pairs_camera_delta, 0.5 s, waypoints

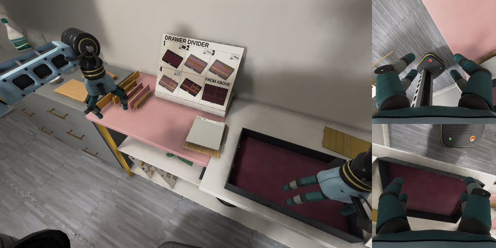R 341 198 421, 0 66 75, -99 -13 11, 112, tips 19 -66 131, 19 66 131, -19 66 131, -19 -66 131. L -268 -57 572, 0 66 75, 86 -38 33, 70, tips 19 43 130, 19 -43 130, -19 -43 130, -19 43 130. Base. Head 10 49. Camera 619, 0 -66 -75

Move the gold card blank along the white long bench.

R: position x=+1 y=+0 z=+1 rotation rx=+0.0 ry=+0.0 rz=+0.0 thumb thumb_x=+0 thumb_y=+0 thumb_z=+0 index index_x=+0 index_y=+0 index_z=+0 middle middle_x=+0 middle_y=+0 middle_z=+0 ring ring_x=+0 ring_y=+0 ring_z=+0 | L: position x=+1 y=+0 z=+1 rotation rx=+0.0 ry=+0.0 rz=+0.1 grip=+1 thumb thumb_x=+0 thumb_y=+0 thumb_z=+0 index index_x=+0 index_y=+0 index_z=+0 middle middle_x=+0 middle_y=+0 middle_z=+0 ring ring_x=+0 ring_y=+0 ring_z=+0 | base forward=+22 left=-31 turn_left=-6.9
